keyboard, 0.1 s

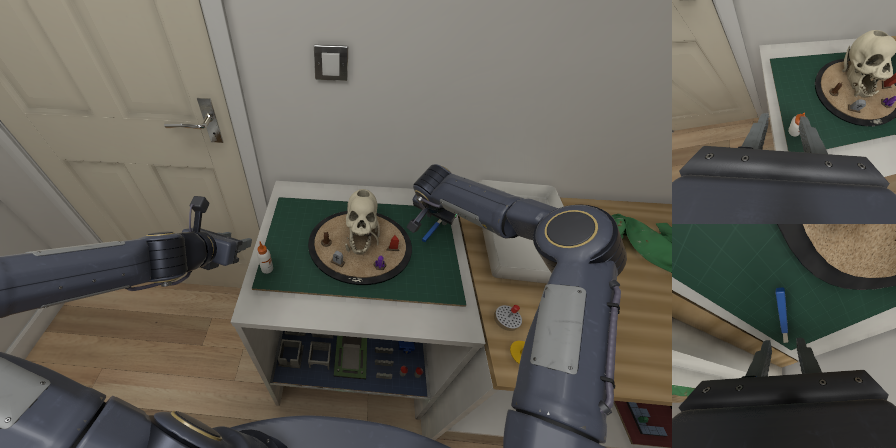R 286 674 631, 32 87 38, -77 0 64, 36. L -228 588 478, 25 67 70, 94 0 -34, 44. Base. Head 6 48. Camera 745, 0 74 67, 100 0 0

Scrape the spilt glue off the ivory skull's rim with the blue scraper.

R> d1 f3 w1
